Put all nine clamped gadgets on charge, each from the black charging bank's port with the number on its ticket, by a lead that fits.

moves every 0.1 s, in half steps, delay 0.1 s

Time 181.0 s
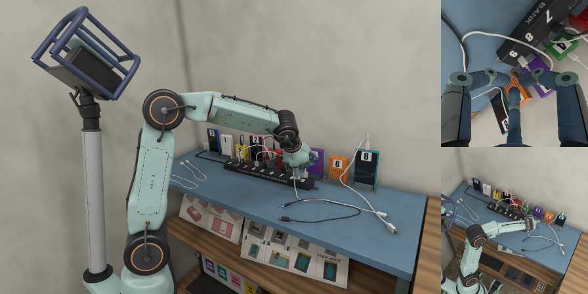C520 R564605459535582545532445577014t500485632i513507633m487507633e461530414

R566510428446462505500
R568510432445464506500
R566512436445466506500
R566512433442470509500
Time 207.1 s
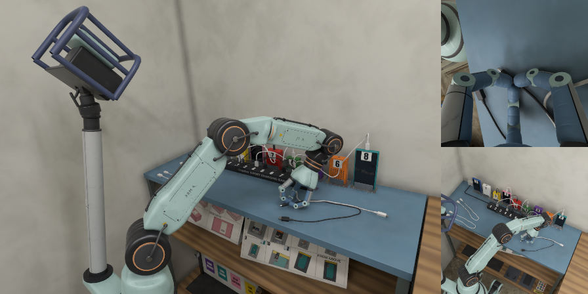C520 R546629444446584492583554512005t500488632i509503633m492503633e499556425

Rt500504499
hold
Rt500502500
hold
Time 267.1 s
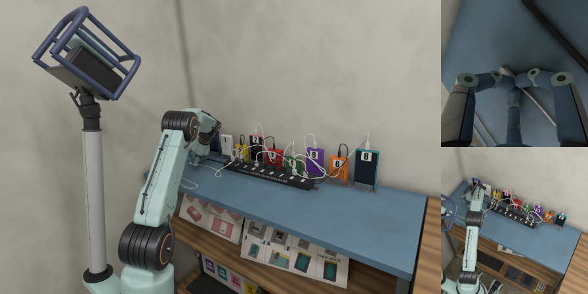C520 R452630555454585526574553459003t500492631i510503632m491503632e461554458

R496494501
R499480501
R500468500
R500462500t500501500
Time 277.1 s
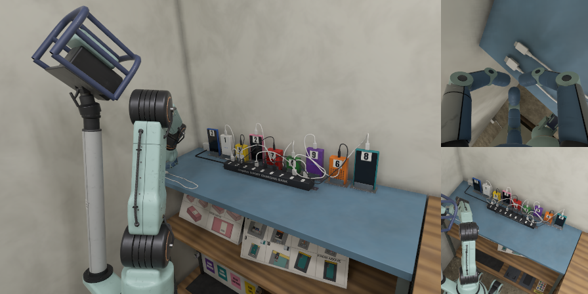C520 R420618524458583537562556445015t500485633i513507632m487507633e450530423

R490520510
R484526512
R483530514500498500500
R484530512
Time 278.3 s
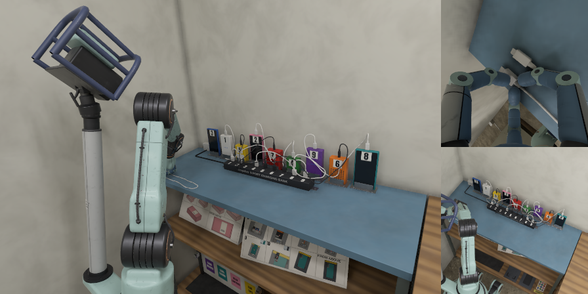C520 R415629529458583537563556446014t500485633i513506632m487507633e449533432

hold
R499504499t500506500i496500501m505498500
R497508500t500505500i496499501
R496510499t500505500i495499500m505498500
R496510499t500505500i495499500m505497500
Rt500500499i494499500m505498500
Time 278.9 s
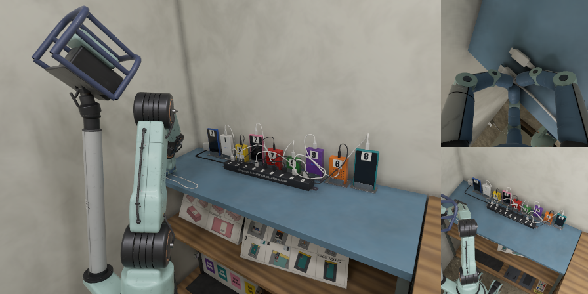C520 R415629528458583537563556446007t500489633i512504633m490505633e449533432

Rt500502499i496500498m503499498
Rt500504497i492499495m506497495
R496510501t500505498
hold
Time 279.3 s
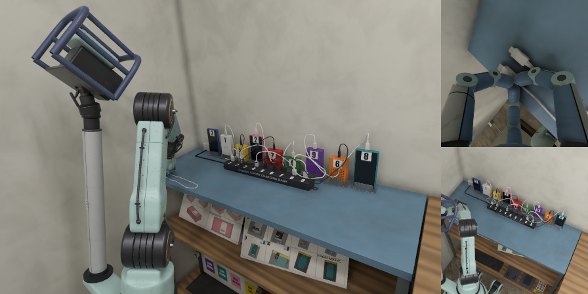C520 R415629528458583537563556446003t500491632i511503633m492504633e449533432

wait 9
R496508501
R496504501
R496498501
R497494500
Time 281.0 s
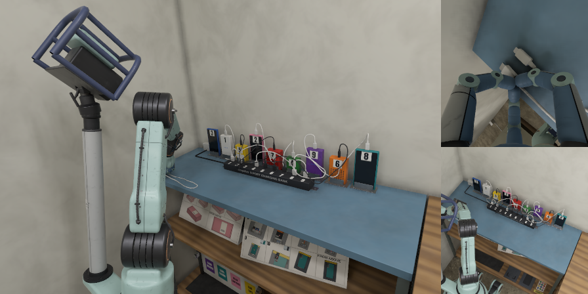C520 R415626528458583536563556446001t500493631i510504633m492504633e449533430

R500472500
R500482500
hold
hold
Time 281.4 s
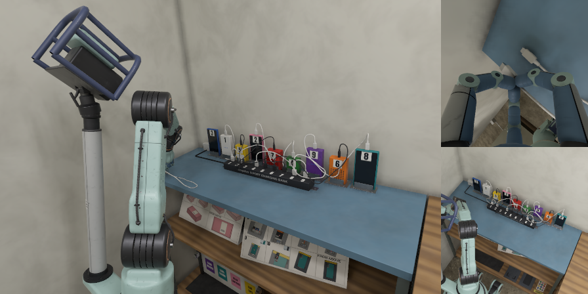C520 R415621528458583536563556446001t500493631i510504633m492504633e449532428

hold
R500478500504498499500
R504456499510494496500
R530448491516492488500
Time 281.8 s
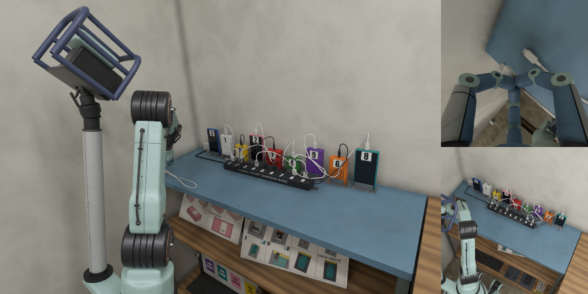C520 R415616528458582538565557449001t500493631i510504633m492504633e449531425

R558454483520490478500
R582468476522488468500
R598482472522484459500
R604490469521480452500
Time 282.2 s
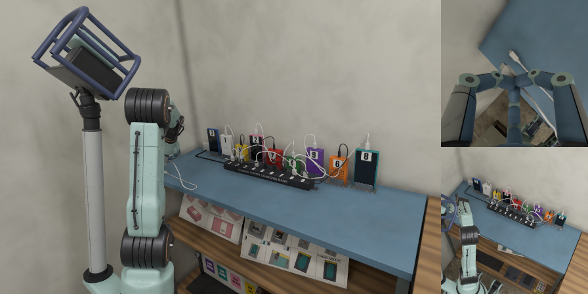C520 R429609525470583547578550462001t500493631i510504633m492504633e450528415

R604492469519476448500
R604490469515474444500
R600490471512474444500
R595492472509472444500
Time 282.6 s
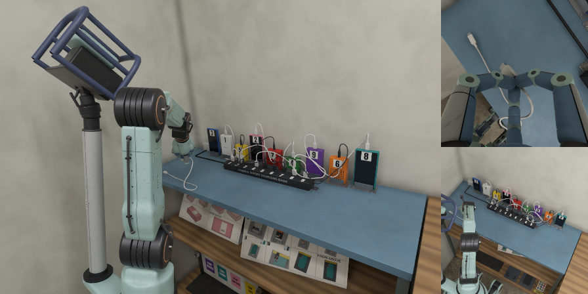C520 R452607518493583555597520483001t500493631i510504633m492504633e449526404

R594494473505472442500
R595494475501472441500
R594492473497472442500
R597492473494472442500
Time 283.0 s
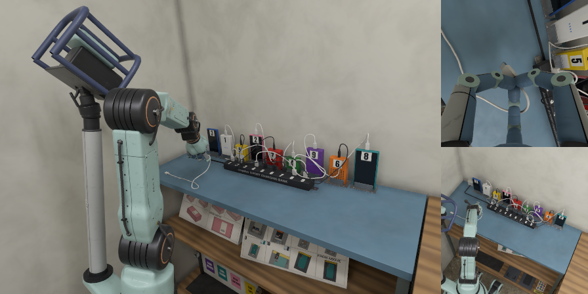C520 R475605512518579559596473507001t500493631i509504633m492504633e446525396

R597492473492474443500
R601494475488474445500
R602496479484476446500
R596502493482480453500
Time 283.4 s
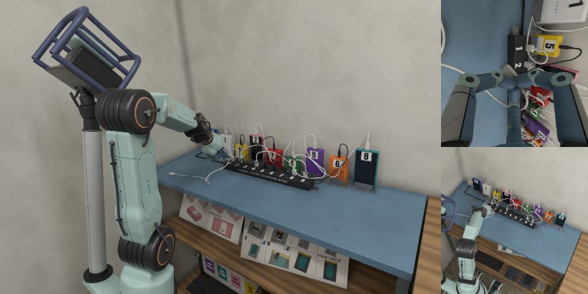C520 R494603507535573559578443525001t500493631i509504633m492504633e444525395

R588508510482482462500
R573516527484484469500
R560522536485484476500
R546524539486484480500
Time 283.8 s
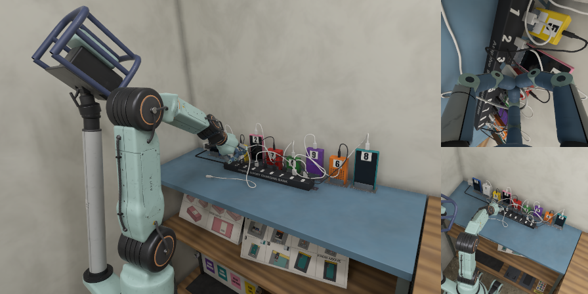C520 R512606511546570555554429544001t500493631i509504633m492504633e448526406

R538522539490486484500
R530520537492490489500
R526516530494492491500
R515510516497496494500
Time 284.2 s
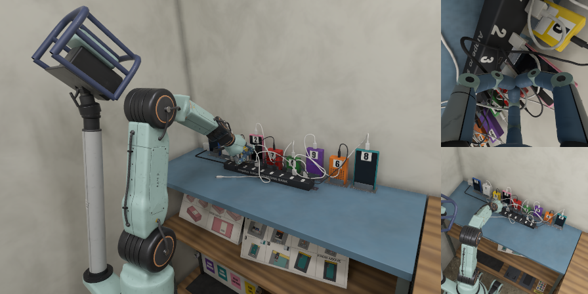C520 R519610518548569554544428553001t500493631i509504633m492504633e452528414

hold
hold
hold
R496502499499498499500
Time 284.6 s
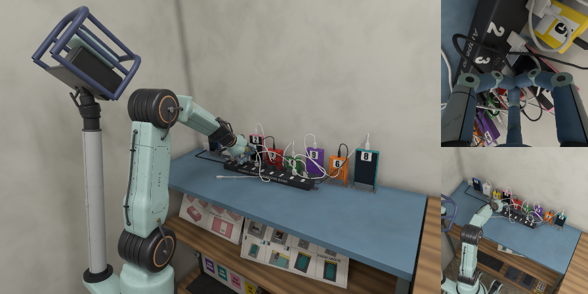C520 R520610519548569554542427554001t500493631i509504633m492504633e453529417

R493504498497496494500
R492506497496496493500
R493508498496496493500
R499508499
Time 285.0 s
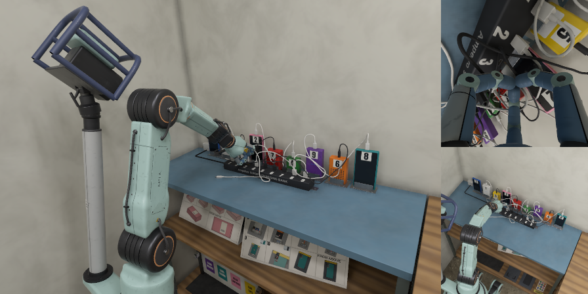C520 R519612519550568554538427557001t500493631i509504633m492504633e453529417

R506506500499500499500
R510506502
R508506503
R504506501
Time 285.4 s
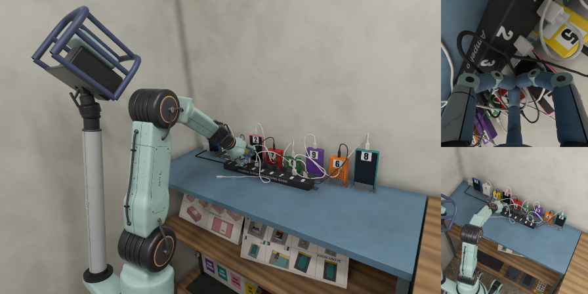C520 R520613519550568553537427558001t500493631i509504633m492504633e454529418

R500506500
R497510500
R496512501
R497510500
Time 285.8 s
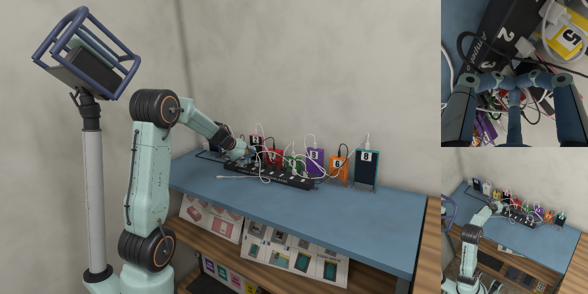C520 R520614519551567554537427557001t500494631i509506633m492505633e454530418

hold
hold
Ri495496497
R500508500t500502499i494495496m507496495
R500512500t500505496i490493492m511493491
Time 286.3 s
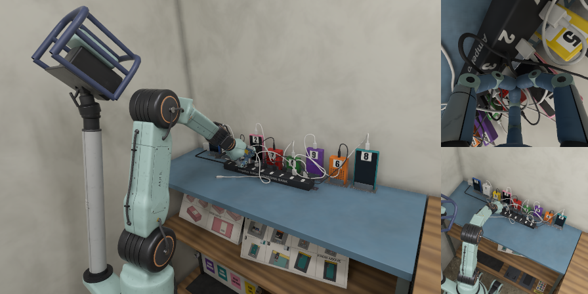C520 R520614519551567554537427557001t500494631i509506632m492505633e454529418

R503516500499500501500t500508494i486491488m515491487
R503520500497500503500
R501524499
R501526499
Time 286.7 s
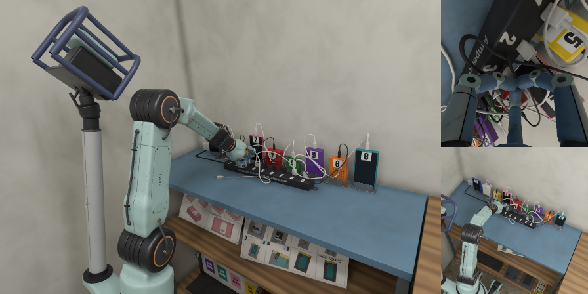C520 R519615519550568554537427557001t500496630i509507632m492506632e454530419

R503528500
R503528503
R501528501
R503528503
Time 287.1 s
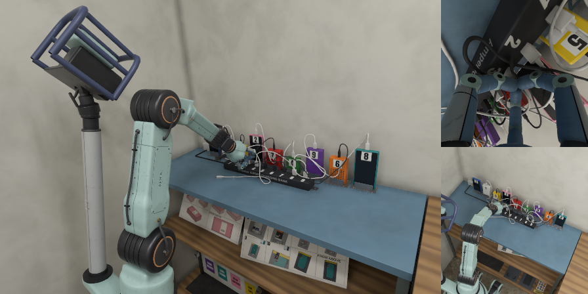C520 R519617518550568554537427557001t500497629i508508631m491508632e454530419

hold
R503516503
R501508504
R501500504
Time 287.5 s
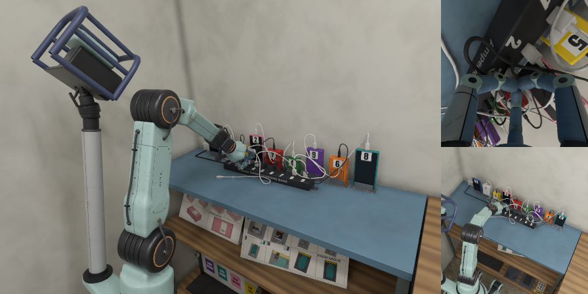C520 R519617518550568554537427557001t500497629i508508631m492508632e454530419

R503494503
R503494503
R501494501
hold
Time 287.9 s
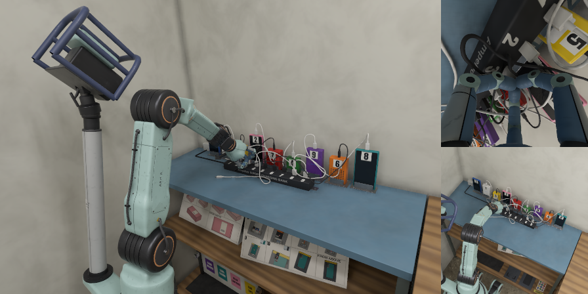C520 R520616519550569553538428558000t500495630i508505632m492504633e454530419

hold
hold
R499488499t500506496i488493490m514493489
R494480494500502500500t500500499i494497495m507497494
R485474484501514510500t500493501i502502499m498502498
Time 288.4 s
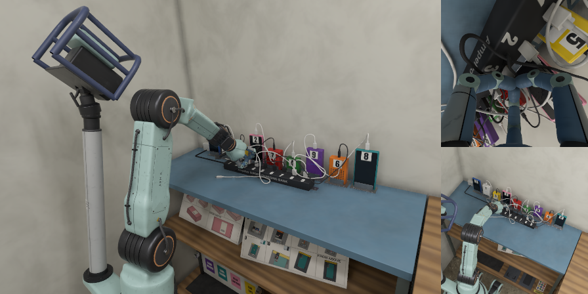C520 R520614519550569553538428558000t500494631i508504632m492503633e453529418

R476470473504526521500t500491502i506504501m494505501
R474472470505538531500m494504501
R475478471505544537500
R475484474504546541500
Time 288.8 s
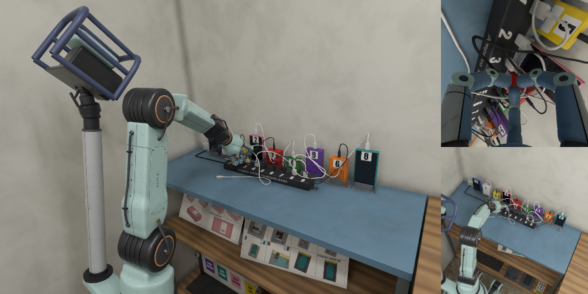C520 R516609514549574546557433548011t500486632i512506632m489507632e451528413

R475486477501544544500i501501500
R475492483501542547500
R475500485499542548500
R476508490496538551500
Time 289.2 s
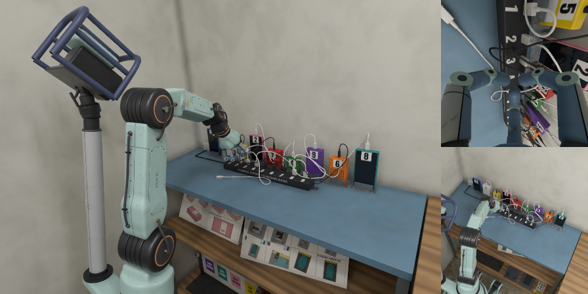C520 R509606508536587534587456522015t500484633i513508633m487508633e451528413

R477514494495536552500
R479518498495534552500
R479520501493532554500
R482522504493530554500
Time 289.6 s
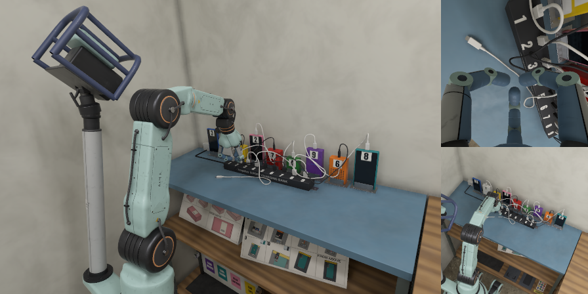C520 R503609506508597525600493496015t500484633i514508633m487508633e455530419

R482526504492528555500
R482528504493524554500
R482526504493520551500
R480526502494516545500
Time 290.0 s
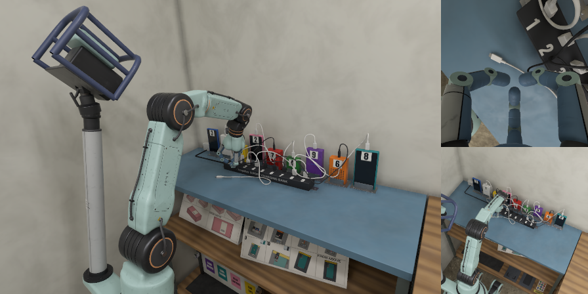C520 R498614507474594522592531476015t500484633i514508633m487508633e463535428

R482524501495512538500
R490514501497508523500
R497506500
hold
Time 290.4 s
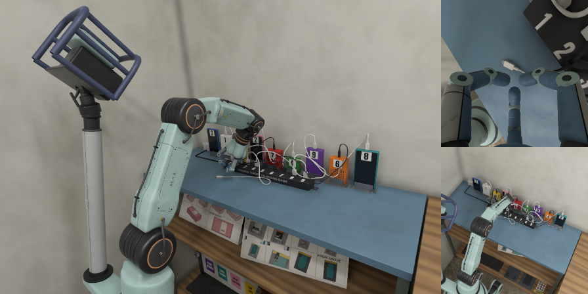C520 R494618508452585522578553466015t500484633i514508633m487508633e469539433

hold
R493510504
R486520505
R479526507500502500500
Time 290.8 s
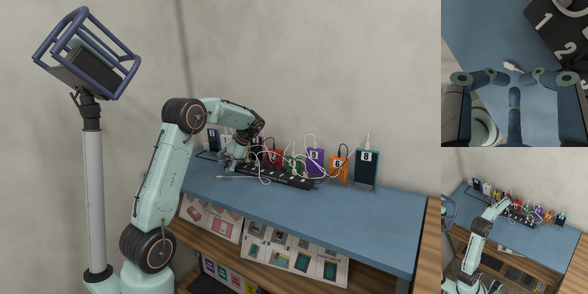C520 R493619508451585522577553465015t500484633i514508633m487508633e469540433

R477528508
R480528508500502500500
R484528507
R490522504
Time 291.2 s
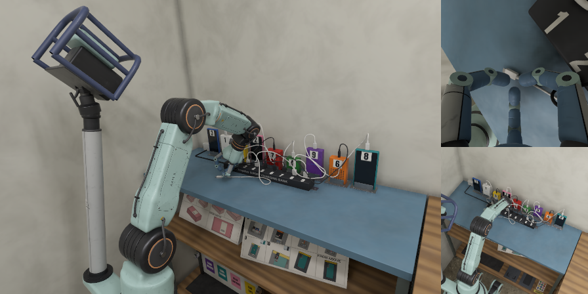C520 R489626510452585522577553464015t500484633i514508633m487508633e469540434

R496516501
R499510499
R500508500
hold
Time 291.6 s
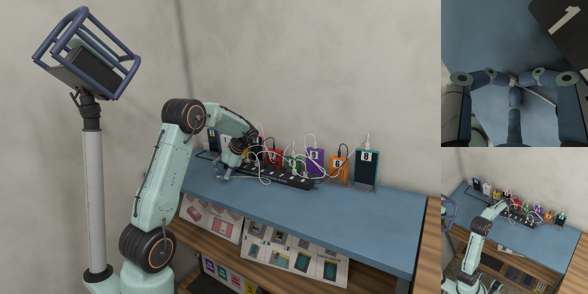C520 R488629510451585522577553464015t500484633i514508633m487508632e469540435

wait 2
R500506500t500505499i496498500m504498500
R499508499t500505499
R499508499t500505500i496499500m504498500
Rt500504500i495499500m505499500
